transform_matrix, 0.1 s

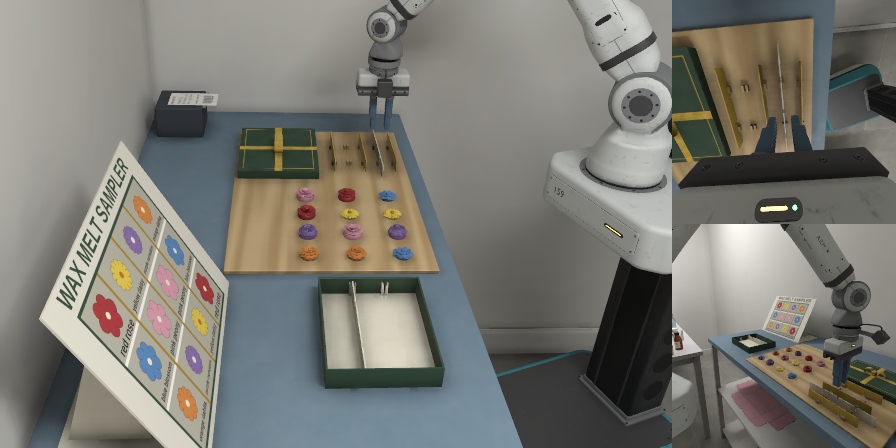R 399 -399 91, -1 0 -100, -95 33 1, 20. Base. Camera 1107 925 721, -36 -78 -51, -92 40 4
matrix: -0.326 -0.945 -0.005 0.399 -0.945 0.326 0.001 -0.399 0.001 0.005 -1.000 0.091; gripper: 0.020
base: 0.000 0.000 0.000

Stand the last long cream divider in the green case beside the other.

matrix: -0.326 -0.945 -0.006 0.399 -0.945 0.326 0.002 -0.399 0.000 0.006 -1.000 0.075
